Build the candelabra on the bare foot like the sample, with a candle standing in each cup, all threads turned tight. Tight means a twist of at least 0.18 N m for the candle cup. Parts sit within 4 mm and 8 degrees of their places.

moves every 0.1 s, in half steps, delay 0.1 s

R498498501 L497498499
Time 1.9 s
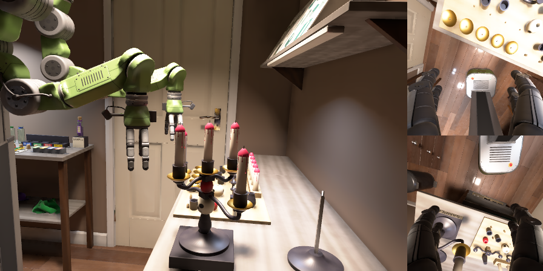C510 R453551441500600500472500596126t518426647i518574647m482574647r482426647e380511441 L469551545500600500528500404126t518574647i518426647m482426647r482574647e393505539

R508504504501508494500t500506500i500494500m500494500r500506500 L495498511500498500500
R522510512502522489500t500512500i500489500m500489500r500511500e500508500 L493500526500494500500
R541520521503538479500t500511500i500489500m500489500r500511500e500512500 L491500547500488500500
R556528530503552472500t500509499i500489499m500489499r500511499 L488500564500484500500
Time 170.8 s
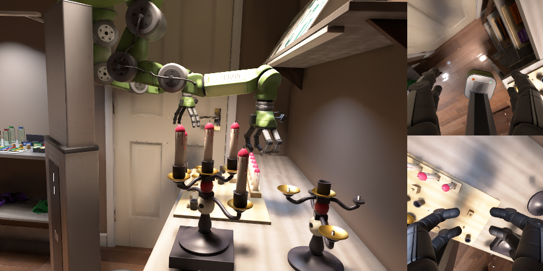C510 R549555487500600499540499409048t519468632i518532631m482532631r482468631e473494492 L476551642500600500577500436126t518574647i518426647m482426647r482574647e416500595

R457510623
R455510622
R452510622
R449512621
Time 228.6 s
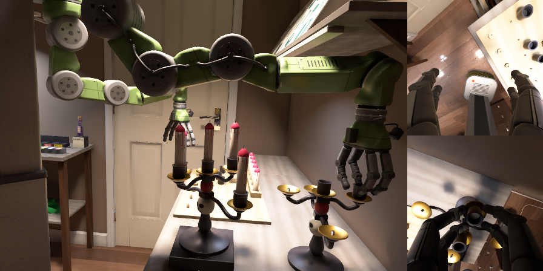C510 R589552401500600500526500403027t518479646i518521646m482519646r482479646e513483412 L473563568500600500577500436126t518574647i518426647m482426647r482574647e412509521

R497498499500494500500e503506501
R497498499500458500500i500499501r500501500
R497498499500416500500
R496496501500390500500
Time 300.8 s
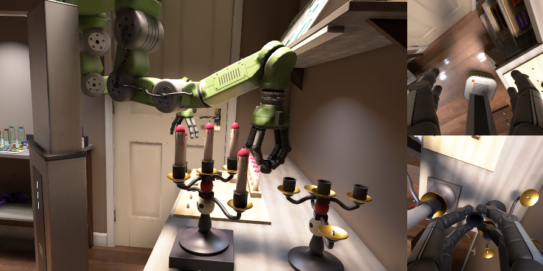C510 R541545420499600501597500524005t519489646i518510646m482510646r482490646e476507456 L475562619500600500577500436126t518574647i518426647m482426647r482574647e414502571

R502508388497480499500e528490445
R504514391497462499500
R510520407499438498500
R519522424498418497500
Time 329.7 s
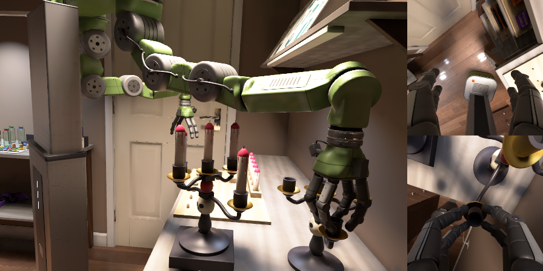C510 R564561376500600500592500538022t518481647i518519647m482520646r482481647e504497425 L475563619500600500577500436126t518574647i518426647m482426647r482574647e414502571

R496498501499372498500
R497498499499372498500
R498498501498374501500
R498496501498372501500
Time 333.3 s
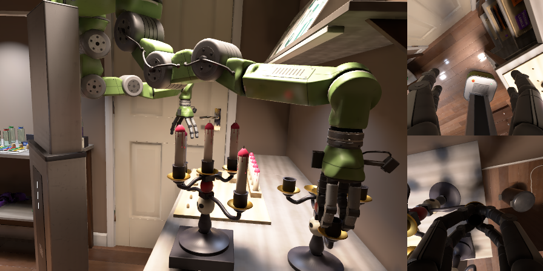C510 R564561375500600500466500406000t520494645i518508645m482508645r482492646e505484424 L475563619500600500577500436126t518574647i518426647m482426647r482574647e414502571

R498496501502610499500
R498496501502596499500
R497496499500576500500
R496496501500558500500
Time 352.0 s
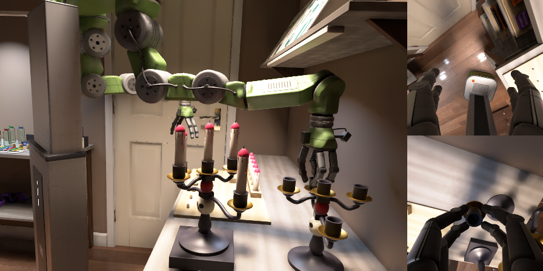C510 R578560436500600499533499406022t519481647i518519647m482519647r482481646e503500456 L476563619500600500577500436126t518574647i518426647m482426647r482574647e414500571

R497498499499372498500
R498498501500372500500
R498498501500374500500
R497496499500374500500
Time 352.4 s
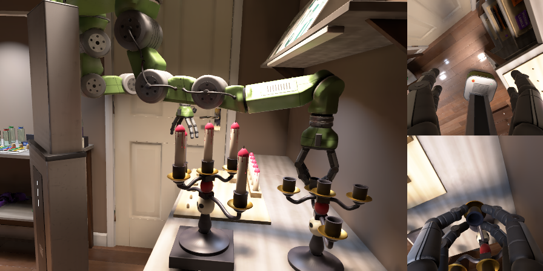C510 R578560436501600500594499467022t519481647i518519647m482519647r482481646e503503456 L475563619500600500577500436126t518574647i518426647m482426647r482574647e414500571

R496498501500374500500
R496498501499372498500
R497498502499372498500
R497498499498374501500
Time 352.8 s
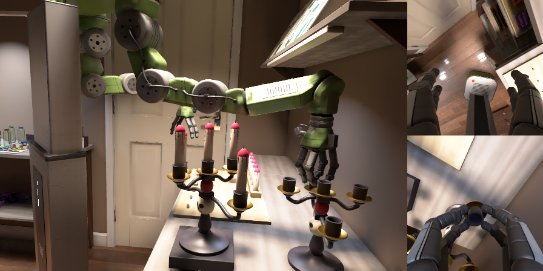C510 R578560436501600501585498553022t519481647i518519647m482519647r482481646e503506456 L475563619500600500577500436126t518574647i518426647m482426647r482574647e414500571

R498498501498374501500
R498496501500372500500
R496498501499372498500
R497498499499374498500
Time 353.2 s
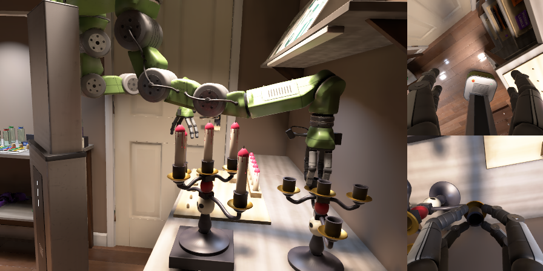C510 R578560436500600501512499599022t519481647i518519647m482519647r482481646e504509456 L476563619500600500577500436126t518574647i518426647m482426647r482574647e414500571

R496498501497372499500
R498496501497372499500
R497498502500372500500
R498498501500374500500
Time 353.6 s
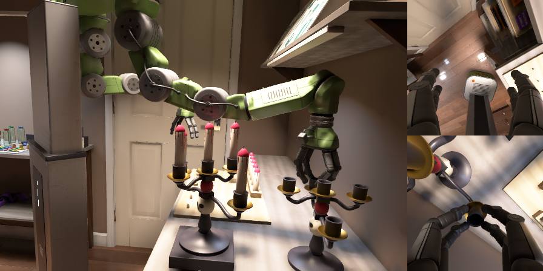C510 R578560436500600500430500571022t519481647i518519647m482519647r482481646e505511456 L475563619500600500577500436126t518574647i518426647m482426647r482574647e414500571

R497498499499374498500t500503500i500497500m500497500r500502500
R496498501499372498500t500505500i500495500m500495500r500504500
R496498501499380498500i500495500m500495500r500504500
R496496501500422500500t500505500i500495500m500495500r500504500
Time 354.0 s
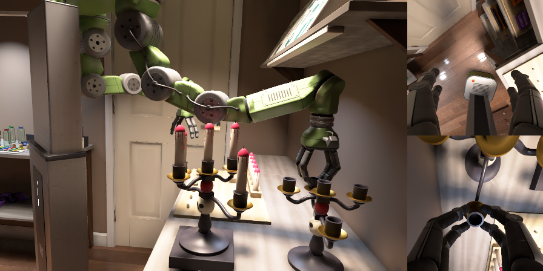C510 R578560436500600500400500501018t519483647i518517647m482517647r482482646e505514456 L476563619500600500577500436126t518574647i518426647m482426647r482574647e414500571

Rt500505500i500495500m500495500r500504500
Rt500505500i500495500m500495500r500504500
R498498501499508498500t500505500i500495500m500495500r500504500
R498498501499550498500t500505500i500495500m500494500r500504500
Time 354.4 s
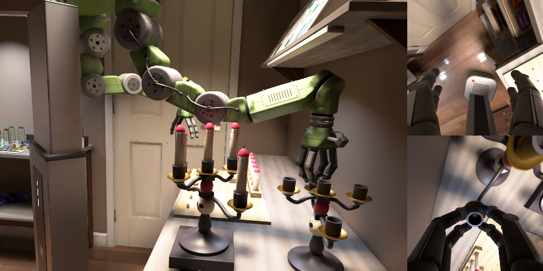C510 R578560436500600500406500467006t519489647i518511647m482511647r482487646e505514456 L475563619500600500577500436126t518574647i518426647m482426647r482574647e414500571

R497498499500596500500t500506499i500500499m500493499r500499500
R497498499501622502500t500503498i500495498m500493497r500503499
R497500499500626500500t500506496i500490495m500489494r500509496
R497498499500628500500t499509495i500485493m500485492r500514494
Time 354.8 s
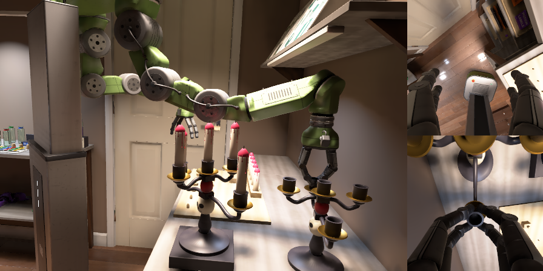C510 R578560436500600500402500521003t519492647i518511647m482510648r482488647e505513456 L475563619500600500577500436126t518574647i518426647m482426647r482574647e414500571

R497498499502628499500i500486494r500512495
R497496499502628499500i500488495m500487494
R497496499500626500500r500509496
R498496501500626500500
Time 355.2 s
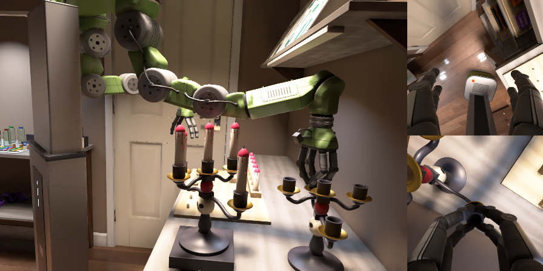C510 R578560436500600500466500594000t519493646i518508646m482509646r482491645e504510456 L475563619500600500577500436126t518574647i518426647m482426647r482574647e414500571

R497496499500628500500
R497496499502628499500
R497496499502628499500
R497496499500628500500
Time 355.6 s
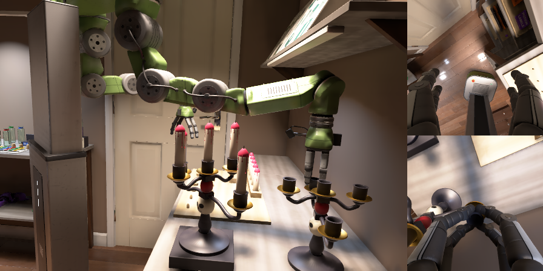C510 R578560436500600500542500591000t519493646i518508646m482508646r482491645e504506456 L475563619500600500577500436126t518574647i518426647m482426647r482574647e414500571

R497496499500628500500
R497496499500626500500
R497496499502626499500
R497496499502628499500
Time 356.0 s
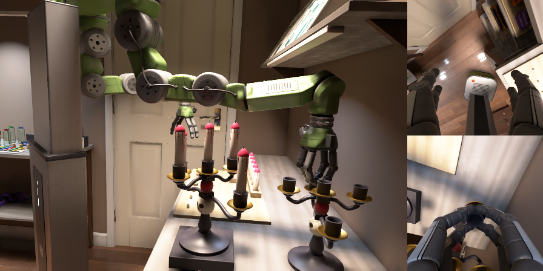C510 R578560436500600500597500524000t519493646i518508646m482508646r482491645e503501456 L476563619500600500577500436126t518574647i518426647m482426647r482574647e414500571

R497496499502628499500
R497496499500628500500
R497496499500628500500
R496496501500628500500
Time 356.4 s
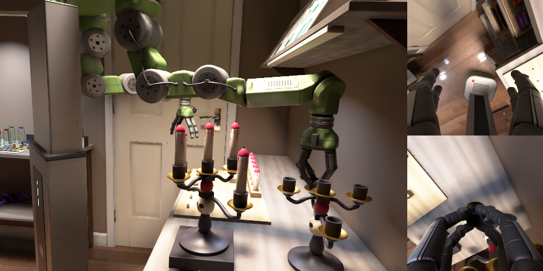C510 R578560436500600500572500430000t519492646i518508646m482508646r482491645e503496456 L475563619500600500577500436126t518574647i518426647m482426647r482574647e414500571

R496496501502626499500
R497496499500626500500
R497496499500628500500t499506498i500492497m500490496r500508497
R497496502500628500500t500502499i500497499m500497499r500503499
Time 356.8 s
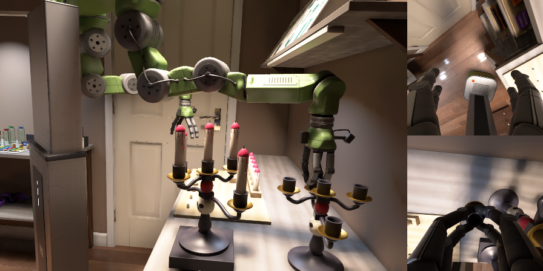C510 R578560436500600500502500400000t519492646i518508646m482508646r482491645e503491456 L476563619500600500577500436126t518574647i518426647m482426647r482574647e414500571

R497496502502620499500t500499500i500501500m500501500r500499500
R498498501500578500500i500501500m500501500r500499500
R497498499t500498500i500501500m500501500r500498500
Rt500498500i500502500m500502500r500497500
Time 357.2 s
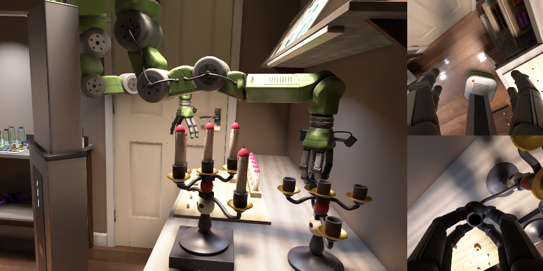C510 R578560436500600500431500427002t519491647i518509646m482510647r482490646e503491456 L475563619500600500577500436126t518574647i518426647m482426647r482574647e414500571

Rt500494500i500506500m500506499r500493500
Rt499490500i500510500m500509499r500489500
Rt499492500i500511500m500510499r500489500
Rt499496500i500506500m500505500r500495501
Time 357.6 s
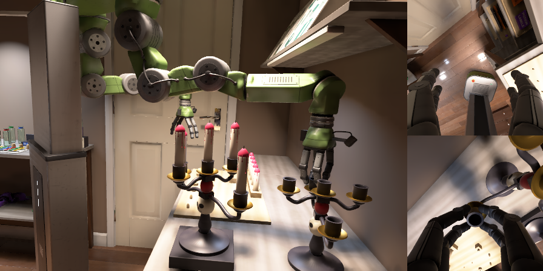C510 R578560436500600500430500429017t519483647i518516646m482517646r482482646e504491456 L476563619500600500577500436126t518574647i518426647m482426647r482574647e414500571

Ri500501500m500501501r500501501
R497498502500492500500e500512500 Le503498501
R497498502500452500500
R496498501500406500500m500499500
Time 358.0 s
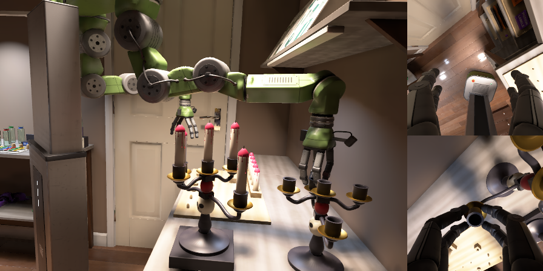C510 R578560436500600500434500425023t518481647i518519646m482520647r482480647e504491456 L475563619500600500577500436126t518574647i518426647m482426647r482574647e414500571

R497496499501378497500
R497498499500372500500
R497498499500372500500
R498496501500374500500
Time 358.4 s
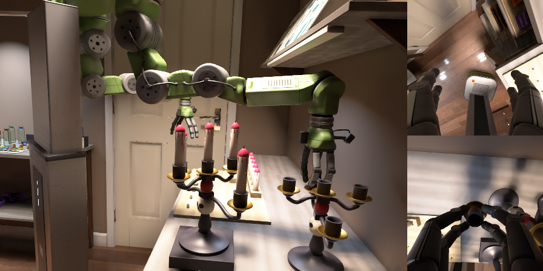C510 R578560436500600500511500401022t518481647i518519646m482519647r482481647e503495456 L475563619500600500577500436126t518574647i518426647m482426647r482574647e414500571

R496498501500374500500
R496498501499372498500
R497498499499372498500
R497498499500374500500
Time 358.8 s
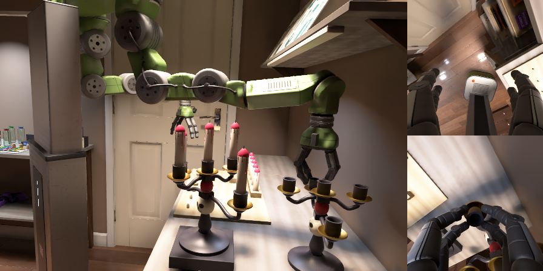C510 R578560436501600500585500447022t518481647i518519646m482519647r482481647e503499456 L476563619500600500577500436126t518574647i518426647m482426647r482574647e414500571

R497496499500374500500
R497498499500372500500
R496500501500372500500
R498498501499374498500
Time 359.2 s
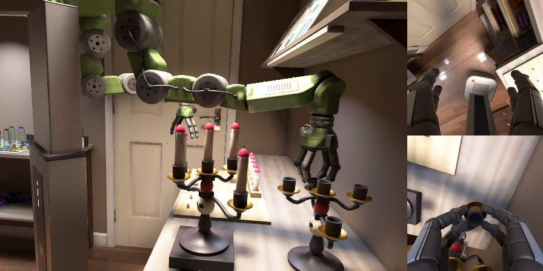C510 R578560436500600500594500533022t518481647i518519646m482519647r482481647e504502456 L475563619500600500577500436126t518574647i518426647m482426647r482574647e414500571

R497498502499374498500
R496498501500372500500
R497498499500372500500
R497496499499374498500
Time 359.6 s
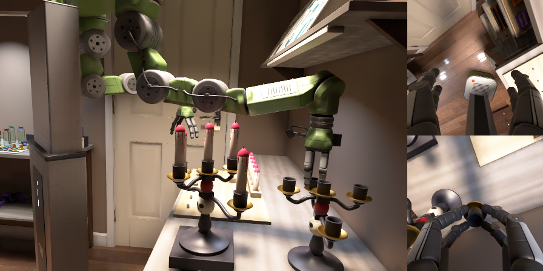C510 R578560436500600501533499594022t518481647i518519646m482519647r482481647e504506456 L475563619500600500577500436126t518574647i518426647m482426647r482574647e414500571

R498496501499374498500
R497498502499372498500
R498498501499372498500
R496498501498372501500
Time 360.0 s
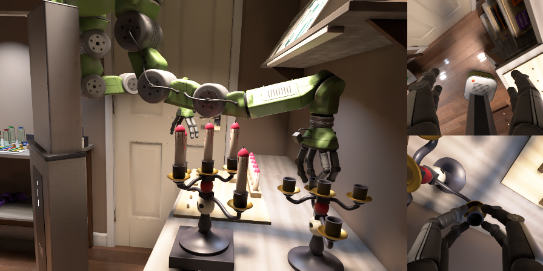C510 R578560436501600501447500585022t518481647i518519646m482519647r482481647e504509456 L475563619500600500577500436126t518574647i518426647m482426647r482574647e414500571

R497496499498374501500
R497498499499374498500t500503500i500498500m500496500r500503500
R497498499499374498500t500505500i500496500m500494500r500506500
R496498501500380500500t500505500i500495500m500494500
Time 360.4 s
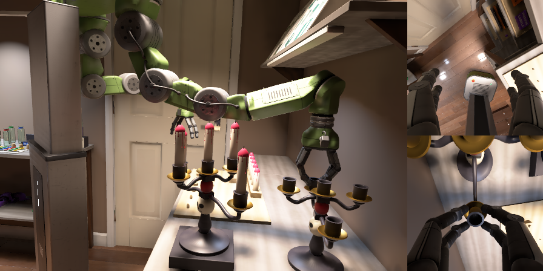C510 R578560436500600500401500512020t518482647i518518646m482518647r482482647e505511456 L476563619500600500577500436126t518574647i518426647m482426647r482574647e414500571

R496496501500422500500t500505500i500495500m500494500r500506500
R497498499500468500500t500505500i500495500m500494500r500506500
Rt500505500i500495500m500494500r500506500
R497498499500508500500t500505500i500495500m500493499r500501499
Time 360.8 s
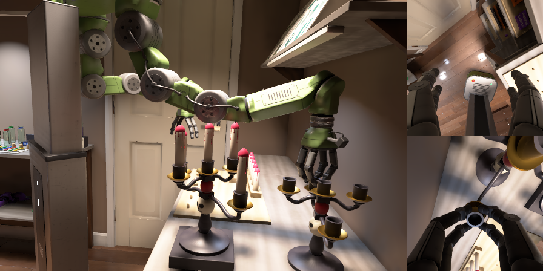C510 R578560436500600500406500466008t518488647i518513647m482512647r482488647e505513456 L475563619500600500577500436126t518574647i518426647m482426647r482574647e414500571

R496498501500550500500t500505500i500498500m500493499r500500499
R497498499500596500500i500501500m500496499
R498498501500622500500t500504498i500495498m500492497r500508498
R497498499500628500500t500507496i500489496m500487494r500513496
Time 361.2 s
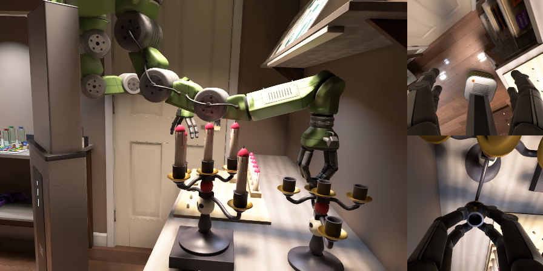C510 R578560436500600500400500499004t518491648i518511647m482510648r482488647e505512456 L475563619500600500577500436126t518574647i518426647m482426647r482574647e414500571

R496498501500628500500t500509495i500485494m500483492r500516494
R497498499500628500500i500487494r500513494
R497496499500628500500m500485493
R497496499500628500500
